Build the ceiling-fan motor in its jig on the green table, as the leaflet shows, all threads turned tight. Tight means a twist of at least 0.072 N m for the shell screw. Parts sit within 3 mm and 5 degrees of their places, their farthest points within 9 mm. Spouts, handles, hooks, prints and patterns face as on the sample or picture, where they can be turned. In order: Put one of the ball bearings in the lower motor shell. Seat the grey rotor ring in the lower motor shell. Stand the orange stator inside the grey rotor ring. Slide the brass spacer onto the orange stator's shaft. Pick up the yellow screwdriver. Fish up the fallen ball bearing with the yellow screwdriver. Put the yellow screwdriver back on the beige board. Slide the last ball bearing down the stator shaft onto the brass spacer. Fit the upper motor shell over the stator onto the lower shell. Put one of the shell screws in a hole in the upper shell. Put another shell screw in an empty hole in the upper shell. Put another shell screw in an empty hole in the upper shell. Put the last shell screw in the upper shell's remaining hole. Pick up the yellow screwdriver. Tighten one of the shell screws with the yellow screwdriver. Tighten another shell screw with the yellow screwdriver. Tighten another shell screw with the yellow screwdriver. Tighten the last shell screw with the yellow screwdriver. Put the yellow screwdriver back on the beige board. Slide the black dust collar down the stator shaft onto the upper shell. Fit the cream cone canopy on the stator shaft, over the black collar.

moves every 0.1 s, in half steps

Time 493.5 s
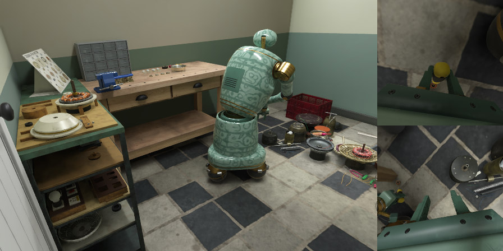C525 R661736772498595531600502502051e686648696 L600788771500600498416499446032e576669747

hold
hold
L502500499500500500500
L502502499501500502500
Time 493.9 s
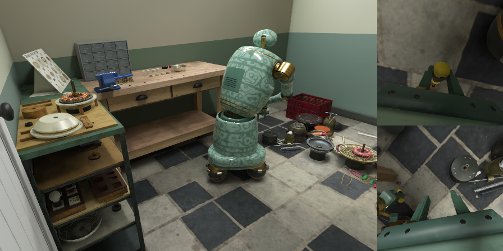C525 R661736772498595531600502502051e686648696 L600788771499600499416499446032e577669747

L503504497504500502500
L503506495505500503500
L503506495507500505500
L503508495507500505500
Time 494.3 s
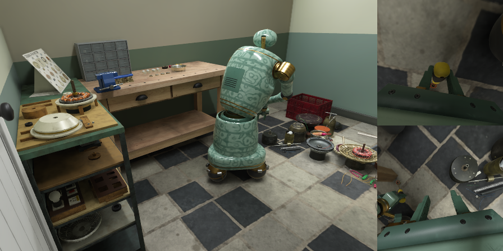C525 R661736772498595531600502502051e686648696 L600790770497600503416499446032e579670746

L503508495507500505500
L505508493507500505500
L503508495507500505500
L503508495507500505500
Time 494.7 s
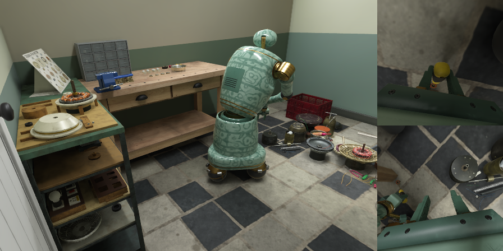C525 R661736773498595531600502502051e686648696 L601792769493599509416499446032e584670746

L503508495507500505500
L503508495507500505500
L505506496507500505500
L503506495505500503500
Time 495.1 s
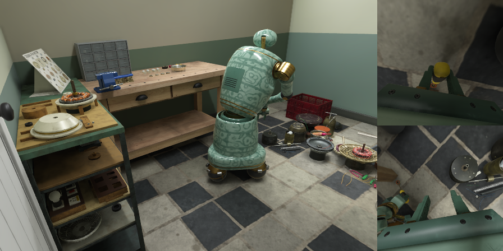C525 R661736773498595531600502502051e686648696 L602793768490599513416498446032e589671746

L503504497504500502500
L500502497504502502500
hold
hold
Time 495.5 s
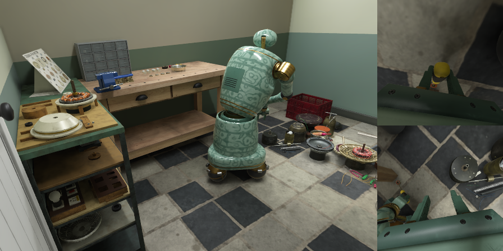C525 R661736773498595531600502502051e686648696 L602794768489598516415499447032e592671747

hold
L500496503
L498494504499500498500
L494492505495498497500
